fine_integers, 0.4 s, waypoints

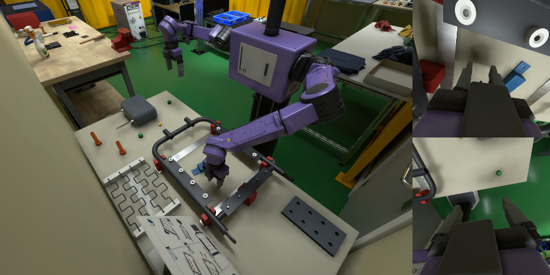R 340 -350 253, 0 0 -100, 0 -100 0, 94. L 553 190 44, 0 0 -100, 9 -100 0, 40. Base. Camera 848 488 750, -45 -52 -73, -75 66 -2
33986,-34990,25263,-31410,-12,-6,9400,55262,18978,4380,-31335,-1484,24,3996,0,0,0

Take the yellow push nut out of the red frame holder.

33969,-34985,25270,-31407,-8,-10,9400,59559,18555,4614,-30821,1465,-6747,3996,-4,-7,0
